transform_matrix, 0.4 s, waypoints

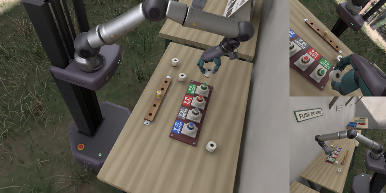R 604 156 129, 17 1 -99, -98 -8 -17, 29, tips 15 26 124, 24 70 125, 6 70 125, -10 43 56, -22 42 51. Base. Camera 584 -614 848, -23 57 -79, 93 37 0
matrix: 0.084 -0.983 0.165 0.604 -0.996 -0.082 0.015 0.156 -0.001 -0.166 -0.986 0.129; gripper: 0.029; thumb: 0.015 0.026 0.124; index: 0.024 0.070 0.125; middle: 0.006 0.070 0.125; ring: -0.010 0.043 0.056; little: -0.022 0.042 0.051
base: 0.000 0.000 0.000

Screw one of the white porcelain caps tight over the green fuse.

matrix: 0.362 -0.920 0.150 0.603 -0.932 -0.357 0.058 0.133 0.000 -0.161 -0.987 0.126; gripper: 0.015; thumb: 0.016 0.041 0.120; index: 0.023 0.061 0.123; middle: 0.006 0.063 0.123; ring: -0.011 0.044 0.055; little: -0.021 0.041 0.052
